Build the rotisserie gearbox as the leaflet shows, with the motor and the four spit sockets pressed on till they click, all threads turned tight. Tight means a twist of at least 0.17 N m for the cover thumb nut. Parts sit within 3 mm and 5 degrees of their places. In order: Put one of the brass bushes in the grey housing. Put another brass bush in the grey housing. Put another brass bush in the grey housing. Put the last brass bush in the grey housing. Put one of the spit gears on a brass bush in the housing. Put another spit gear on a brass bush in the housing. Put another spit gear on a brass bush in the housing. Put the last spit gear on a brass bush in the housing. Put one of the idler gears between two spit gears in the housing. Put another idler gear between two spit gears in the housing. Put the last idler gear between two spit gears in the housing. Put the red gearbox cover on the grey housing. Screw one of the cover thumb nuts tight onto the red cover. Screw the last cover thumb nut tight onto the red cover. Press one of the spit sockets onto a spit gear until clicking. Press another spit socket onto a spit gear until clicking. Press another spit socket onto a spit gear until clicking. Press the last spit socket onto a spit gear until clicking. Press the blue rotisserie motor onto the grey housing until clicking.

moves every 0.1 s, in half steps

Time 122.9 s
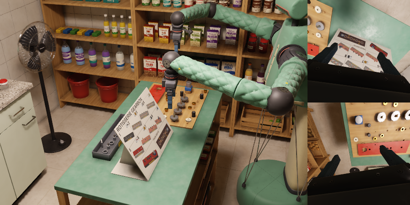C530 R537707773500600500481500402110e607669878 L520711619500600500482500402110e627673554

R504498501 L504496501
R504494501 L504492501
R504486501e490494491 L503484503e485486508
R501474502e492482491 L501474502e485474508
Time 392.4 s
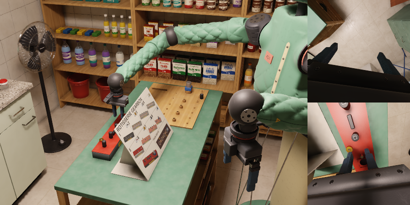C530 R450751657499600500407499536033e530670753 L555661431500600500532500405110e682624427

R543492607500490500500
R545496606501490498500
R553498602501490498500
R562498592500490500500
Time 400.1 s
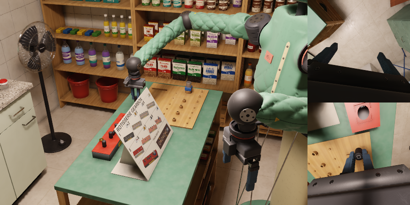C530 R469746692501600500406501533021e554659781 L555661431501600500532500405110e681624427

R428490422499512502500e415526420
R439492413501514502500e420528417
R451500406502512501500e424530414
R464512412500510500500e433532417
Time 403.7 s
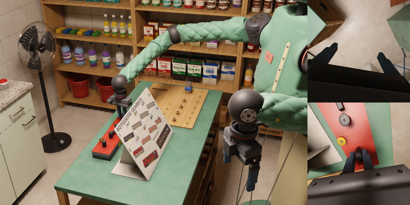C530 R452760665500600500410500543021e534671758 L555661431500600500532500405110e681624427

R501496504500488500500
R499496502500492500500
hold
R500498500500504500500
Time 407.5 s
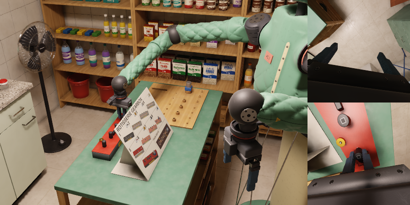C530 R452761665500600500411500545021e533671757 L555661431500600500532500405110e682624427

hold
hold
R501500502
R501504502
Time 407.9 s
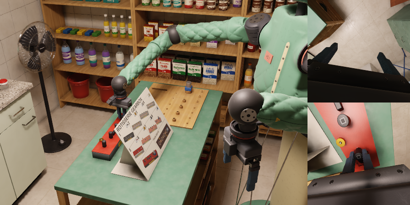C530 R452761665500600500411500545021e533671757 L555661431500600500532500405110e682624427

R501510502
R501512502
hold
R503506503500500500512
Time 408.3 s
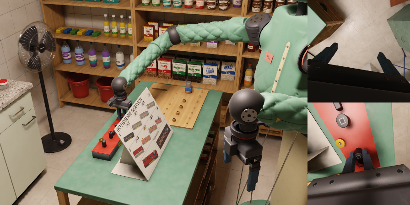C530 R452763665500600500411500545021e533672757 L556661431500600500532500405110e682624427

hold
hold
hold
R501492502
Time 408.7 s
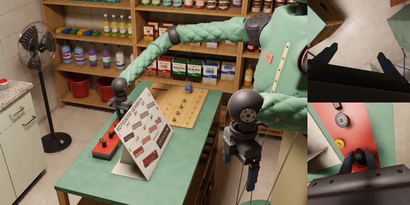C530 R452764665500600500411500545033e533672757 L555661431500600500532500405110e681624427

R502472501
R507450506500500500534
R529440528500498500500
R553444554
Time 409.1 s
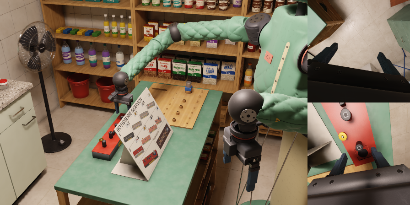C530 R456755668500600500410500544067e535669761 L555661431500600500532500405110e682624427

R574460573500498500500
R582476581500498500500
R584490582500496500500
R585494584
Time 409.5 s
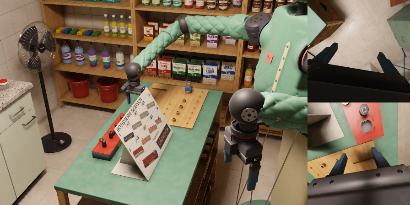C530 R472750684499600500409499542067e549662777 L556660431500600500532500405110e682624427

R585498580499498498500
R584496582499498498500
R585498580501496498500
R586496582
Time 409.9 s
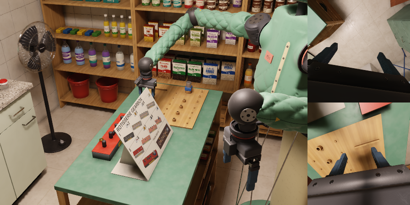C530 R489750701500600501409500541067e566655791 L555661431500600500532500405110e681624427

R585496580500498500500
R586496582498498499500
R586498582498496499500
R586496582
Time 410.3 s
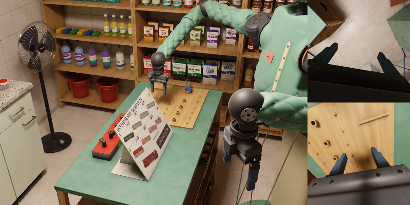C530 R505750716499600500408500539067e585644801 L555660431500600500532500405110e681624427

R583496579501498498500
R585496580501496498500e582454527 Le485496500
R585496580
R585496580500498500500
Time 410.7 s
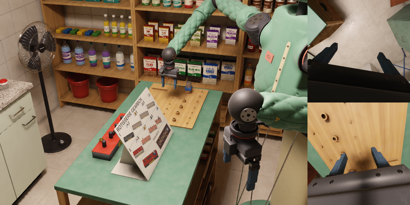C530 R524749734500600500407500537067e603633807 L555661431500600500532500405110e681624427

R588496583500498500500
R585496580500496500500
R586498580e584448506
R583500577500498500500e575454500
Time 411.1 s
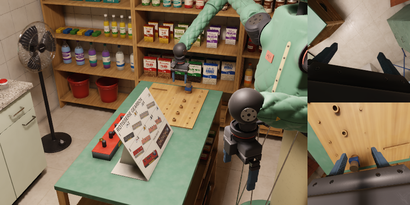C530 R542749751500600500406500535067e622620809 L555660431500600500532500405110e681624427

R581506579500498500500e571454499
R573512570e554462495
R555518552501498498500e528480496
R534524531
